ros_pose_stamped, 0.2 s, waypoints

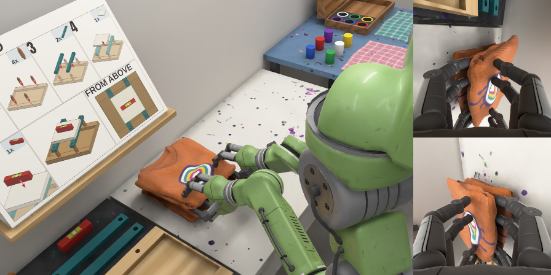R 512 -69 891, 81 1 -58, -58 0 -81, 37, tips 19 -25 146, 18 28 147, -18 29 146, -18 -25 146. L 511 62 891, 81 0 -59, 59 0 81, 36, tips 18 25 146, 18 -27 147, -18 -28 146, -18 25 147. Base. Camera -50 626 1735, 52 -58 -63, -79 -61 -8
right_pose: {position: {x: 0.5119, y: -0.0687, z: 0.8913}, orientation: {x: -0.630, y: 0.628, z: -0.320, w: 0.325}}
right_gripper: {position: 0.0373}
right_thumb: {thumb_x: 0.0188, thumb_y: -0.0254, thumb_z: 0.1465}
right_index: {index_x: 0.0184, index_y: 0.0279, index_z: 0.1465}
right_middle: {middle_x: -0.0184, middle_y: 0.0288, middle_z: 0.1462}
right_ring: {ring_x: -0.0184, ring_y: -0.0253, ring_z: 0.1463}
left_pose: {position: {x: 0.5110, y: 0.0622, z: 0.8907}, orientation: {x: 0.631, y: 0.629, z: 0.322, w: 0.321}}
left_gripper: {position: 0.0362}
left_thumb: {thumb_x: 0.0183, thumb_y: 0.0251, thumb_z: 0.1462}
left_index: {index_x: 0.0184, index_y: -0.0271, index_z: 0.1467}
left_middle: {middle_x: -0.0184, middle_y: -0.0284, middle_z: 0.1464}
left_ring: {ring_x: -0.0184, ring_y: 0.0249, ring_z: 0.1470}
base: {forward: 0.0000, left: 0.0000, turn_left: 0.000}

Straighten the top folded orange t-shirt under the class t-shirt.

right_pose: {position: {x: 0.5077, y: -0.0682, z: 0.8912}, orientation: {x: -0.630, y: 0.629, z: -0.320, w: 0.324}}
right_gripper: {position: 0.0397}
right_thumb: {thumb_x: 0.0188, thumb_y: -0.0259, thumb_z: 0.1463}
right_index: {index_x: 0.0184, index_y: 0.0298, index_z: 0.1465}
right_middle: {middle_x: -0.0184, middle_y: 0.0312, middle_z: 0.1472}
right_ring: {ring_x: -0.0184, ring_y: -0.0259, ring_z: 0.1461}
left_pose: {position: {x: 0.5073, y: 0.0633, z: 0.8904}, orientation: {x: 0.630, y: 0.628, z: 0.322, w: 0.323}}
left_gripper: {position: 0.0135}
left_thumb: {thumb_x: 0.0183, thumb_y: 0.0164, thumb_z: 0.1436}
left_index: {index_x: 0.0184, index_y: -0.0110, index_z: 0.1421}
left_middle: {middle_x: -0.0184, middle_y: -0.0135, middle_z: 0.1428}
left_ring: {ring_x: -0.0184, ring_y: 0.0110, ring_z: 0.1424}
base: {forward: -0.0006, left: 0.0003, turn_left: 0.001}
